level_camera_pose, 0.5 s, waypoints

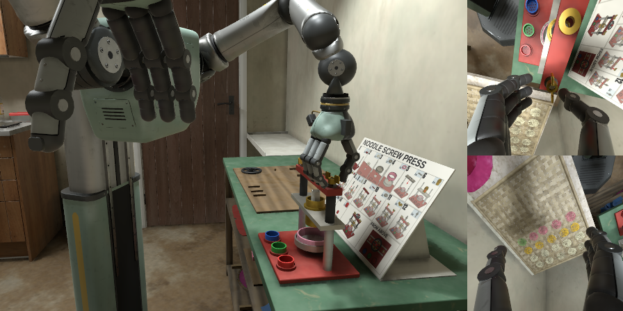R -91 29 286, 0 100 0, 33 0 94, 126, tips 0 -75 145, 23 74 147, 0 74 147, -23 74 147. L 213 218 744, 0 100 1, 96 0 29, 42, tips 0 31 145, 23 -29 146, 0 -29 146, -23 -29 147. Base. Camera 469, 0 22 98, 100 1 0
R477507321500600500533500594126t500500500i500500500m500500500r500500500 L553555436500600501596500529042t500500500i500500500m500500500r500500500 B500500500

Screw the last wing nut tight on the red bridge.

L544555433500600501596500529042
